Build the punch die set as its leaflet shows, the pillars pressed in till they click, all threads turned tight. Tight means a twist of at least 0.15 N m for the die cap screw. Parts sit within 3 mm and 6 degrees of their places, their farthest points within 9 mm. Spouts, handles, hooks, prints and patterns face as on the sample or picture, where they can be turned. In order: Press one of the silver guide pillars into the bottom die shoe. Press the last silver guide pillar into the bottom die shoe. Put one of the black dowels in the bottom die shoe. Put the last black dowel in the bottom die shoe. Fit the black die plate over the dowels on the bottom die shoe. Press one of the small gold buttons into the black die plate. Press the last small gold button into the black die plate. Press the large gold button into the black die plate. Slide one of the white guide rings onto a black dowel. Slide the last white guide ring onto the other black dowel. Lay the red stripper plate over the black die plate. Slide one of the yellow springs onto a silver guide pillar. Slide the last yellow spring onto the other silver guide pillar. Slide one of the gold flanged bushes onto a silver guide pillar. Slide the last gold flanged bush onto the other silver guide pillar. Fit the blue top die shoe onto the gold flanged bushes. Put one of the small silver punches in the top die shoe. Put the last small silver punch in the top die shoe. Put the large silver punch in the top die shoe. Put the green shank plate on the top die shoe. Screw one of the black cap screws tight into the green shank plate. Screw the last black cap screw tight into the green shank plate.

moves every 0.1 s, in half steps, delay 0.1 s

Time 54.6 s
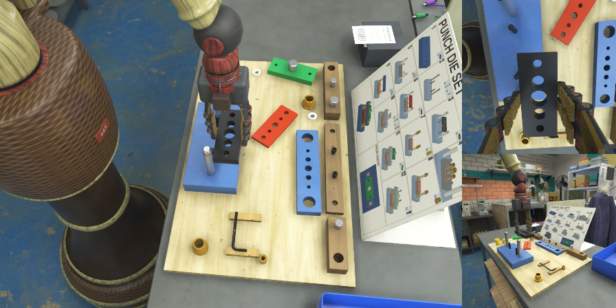C557 R485681387501600499599499488055e430520399

R454536571501498501500
R474554540
R491560514
R499548499
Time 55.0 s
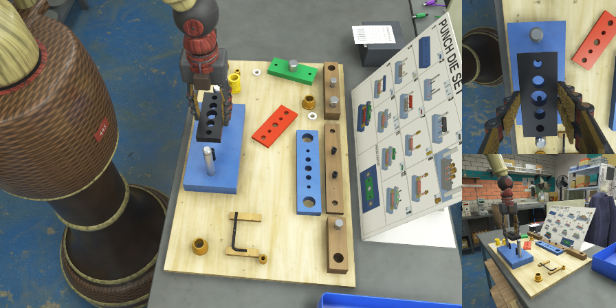C557 R477690400500600499599500490055e435526403

R496528496
R497506497
hold
Re520502498
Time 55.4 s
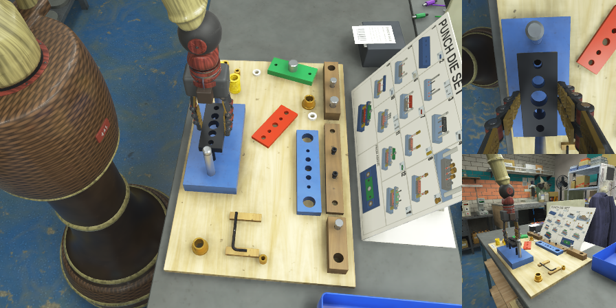C557 R477697399500600500599500490055e438529403

hold
hold
R500500497
R499506499
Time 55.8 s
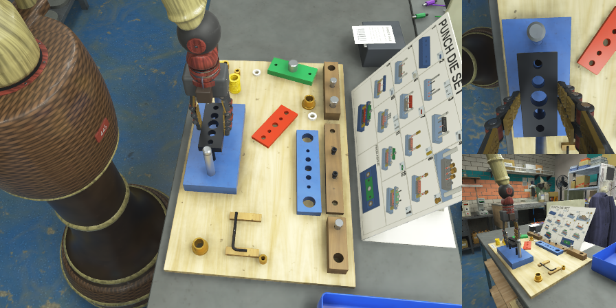C557 R477697400500600500599500490055e440530403

R496508498
R497504500
R499502499
R496502498
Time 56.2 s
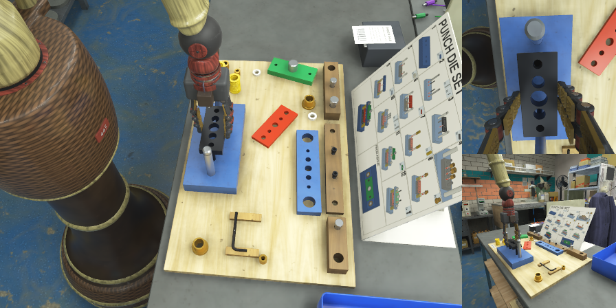C557 R477700400500600500599500490055e442532403

R496504498
R497504500
R497500500
R497498500
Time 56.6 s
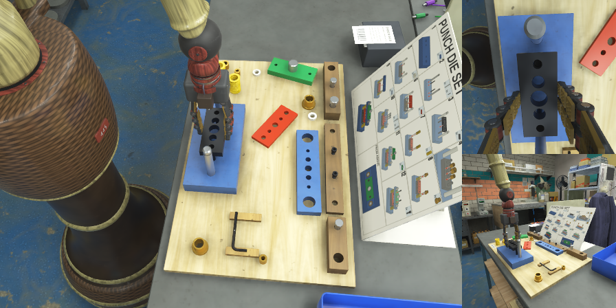C557 R477702399500600499599500490055e442533403

hold
hold
R496504498
R496512498
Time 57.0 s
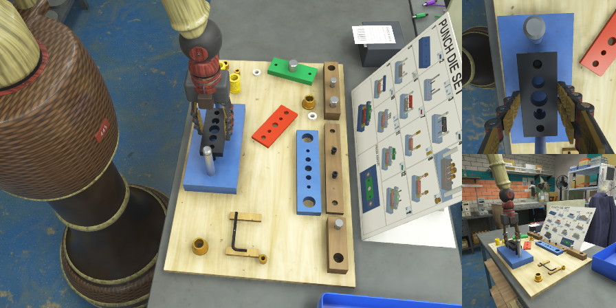C557 R477702399500600499599500490055e443533403

R496518498
R496516498
R497512500
R497506500
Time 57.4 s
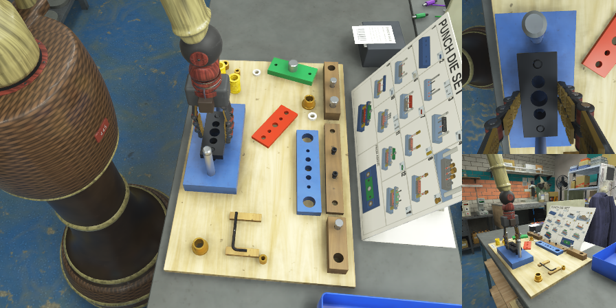C557 R477706399500600499599500490055e445536403

hold
hold
R496508498
R496516498
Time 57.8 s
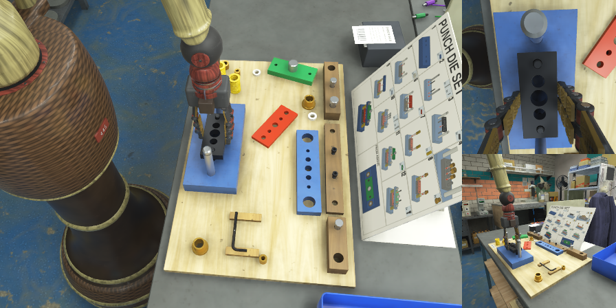C557 R477706399500600499599500490055e446537403

R496520498
R496518498
R494516500
R494516500
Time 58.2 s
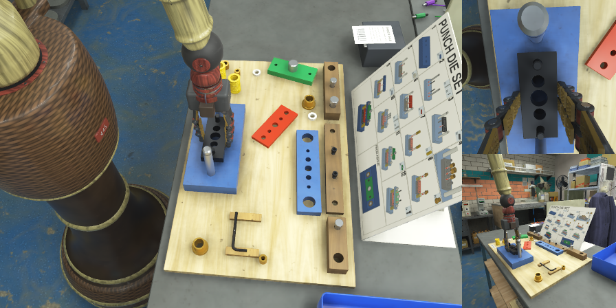C557 R477709399500600500599500490055e447539402

hold
R494512500
hold
hold
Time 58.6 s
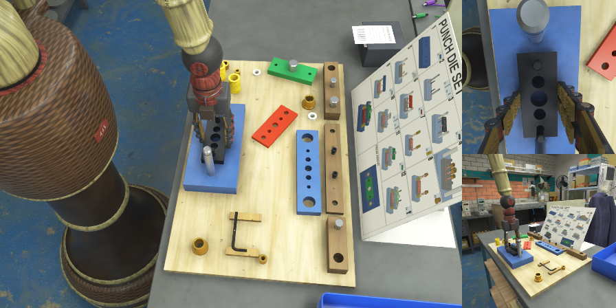C557 R477711399500600500599500490055e448540402

R496500498
R497500500500500500511
R497498500
hold
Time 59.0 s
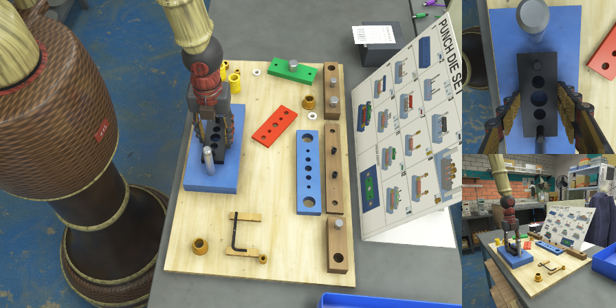C557 R477711399500600500599500490055e448540402

hold
R497496497
hold
hold
